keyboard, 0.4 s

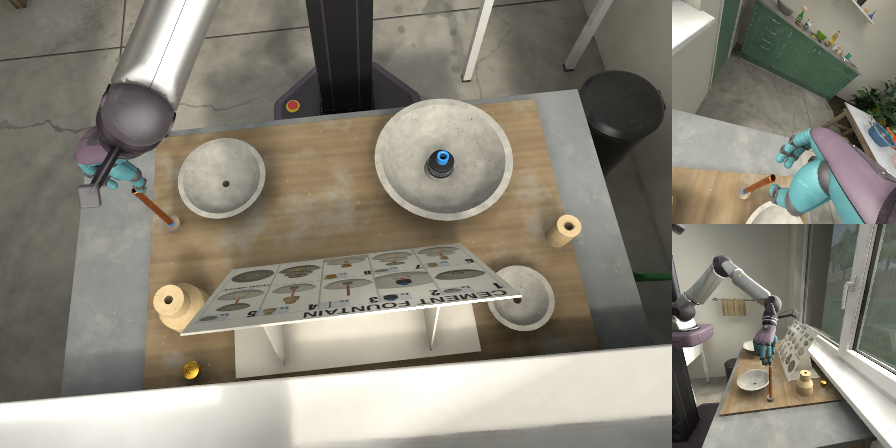R -366 660 316, -2 100 -5, -95 0 32, 29, tips 15 24 124, 24 69 126, 6 69 126, -10 40 66, -22 39 60. Base. Camera 871, -6 94 34, 100 6 0

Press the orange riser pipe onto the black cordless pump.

> f10
